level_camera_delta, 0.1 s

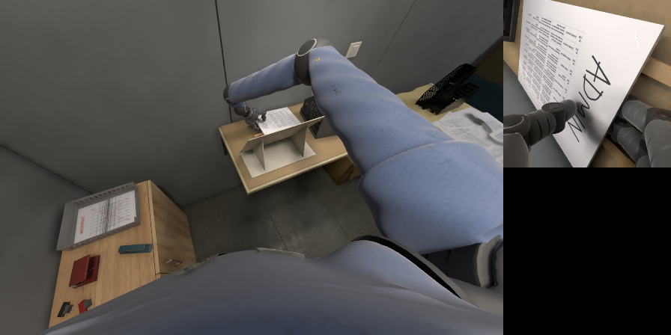R 64 770 872, 47 77 44, -56 64 -52, 25, tips 0 -24 177, 15 24 179, -15 22 178. Base. Head -5 56. Camera 1732, 0 83 55, 100 0 0

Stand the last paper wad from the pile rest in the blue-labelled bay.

R498501500501499500493t500505500i500499500m500494500 B500500500
